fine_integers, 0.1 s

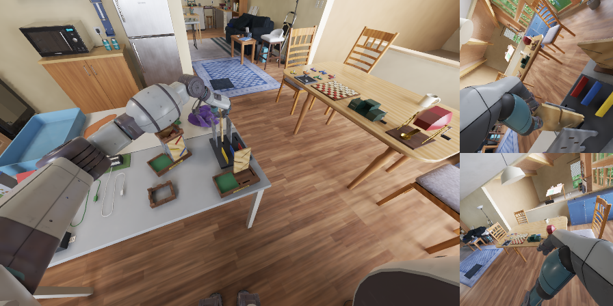R 338 -594 607, 72 31 -61, 36 -93 -5, 119, tips 21 -14 152, 30 130 154, 6 130 155. L 839 -12 247, 44 1 -90, -10 99 -4, 3, tips 22 -46 153, 31 -68 155, 6 -70 154. Base. Head -4 48. Camera 127 -6 731, 66 -5 -75, -8 -100 0
33831,-59392,60712,-26104,-4578,-12624,11900,2129,-1356,15192,2995,12957,15361,574,13025,15452,83940,-1193,24653,-1523,26845,-169,271,2186,-4610,15330,3088,-6849,15526,567,-6992,15426,0,0,0,-757,8433

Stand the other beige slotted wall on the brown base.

33772,-59352,60782,-26114,-4577,-12630,11900,2124,-1353,15192,2996,12954,15362,572,13023,15453,79444,-1001,26253,679,26907,-798,0,2347,-6541,14641,2967,-5494,15015,608,-6506,15203,0,10,-1,-764,8433
